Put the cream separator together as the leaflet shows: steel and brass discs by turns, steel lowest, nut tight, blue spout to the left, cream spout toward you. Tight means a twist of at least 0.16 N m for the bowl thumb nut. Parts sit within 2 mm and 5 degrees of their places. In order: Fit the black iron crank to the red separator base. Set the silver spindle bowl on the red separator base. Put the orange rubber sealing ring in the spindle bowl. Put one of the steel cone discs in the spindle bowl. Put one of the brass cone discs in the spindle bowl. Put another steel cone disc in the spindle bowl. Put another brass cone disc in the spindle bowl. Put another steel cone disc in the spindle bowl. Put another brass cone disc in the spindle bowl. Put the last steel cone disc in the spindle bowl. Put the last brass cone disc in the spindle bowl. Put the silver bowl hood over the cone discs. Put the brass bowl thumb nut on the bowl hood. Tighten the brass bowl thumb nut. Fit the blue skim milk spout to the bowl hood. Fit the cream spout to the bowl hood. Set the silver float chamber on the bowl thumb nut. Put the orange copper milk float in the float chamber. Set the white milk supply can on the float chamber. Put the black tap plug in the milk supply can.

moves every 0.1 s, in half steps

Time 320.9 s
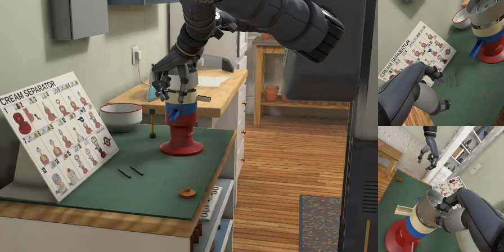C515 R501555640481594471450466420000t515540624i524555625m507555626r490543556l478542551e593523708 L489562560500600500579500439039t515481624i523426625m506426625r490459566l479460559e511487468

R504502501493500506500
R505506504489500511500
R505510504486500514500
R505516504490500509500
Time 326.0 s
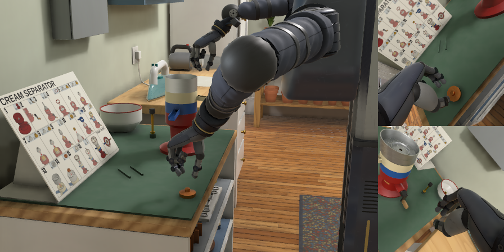C515 R513561686498600499403498475015t515532624i524562626m506561625r490540566l478539560e618503703 L499605533500600499585500447027t515474625i524432626m506432626r490460566l479460559e528523446

R507504516
R503502508501502498500 L502502501
hold
hold
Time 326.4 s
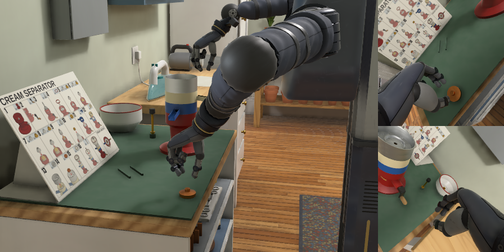C515 R514562688500600500403500478015t515532624i524562626m506561625r490540566l478539560e618503703 L499605533500600499585500447027t515474625i524432626m506432626r490460566l479460559e528523446

R504502500
L504508500
L504520501
L504534501
L502544501
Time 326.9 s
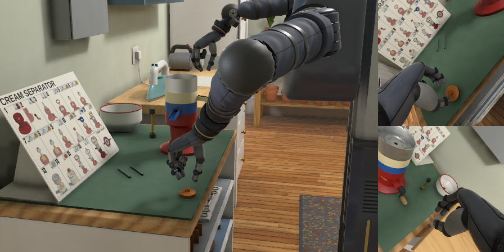C515 R514562688500600500403500478015t515532624i524562626m506561625r490540566l478539560e618503703 L499609533500600499584500446027t515474625i524432626m506432626r490460566l479460559e526525447

L502544501
L504534501
L504522500
hold
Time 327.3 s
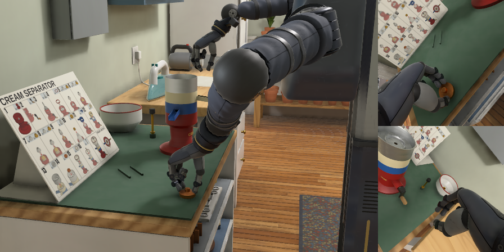C515 R514562688500600500403500478015t515532624i524562626m506561625r490540566l478539560e618503703 L499616533500600499584499447027t515474625i524432626m506432626r490460566l479460559e525529448

hold
Lt500495500i500505500m500504500
L502502501t500494500i500506500m500505500
Li500506500m500505500
